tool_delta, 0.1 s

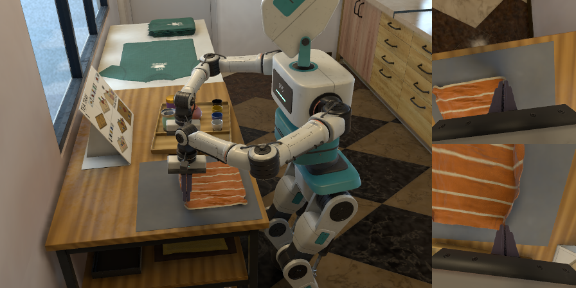R -165 999 1482, -8 100 -1, -99 -8 -10, 2. L -138 1001 1234, -8 100 -1, -99 -8 -10, 2. Base. Camera 1872, -2 53 85, 100 3 0

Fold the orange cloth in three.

R501467486489500500501 L498470486487500500501 B500500500
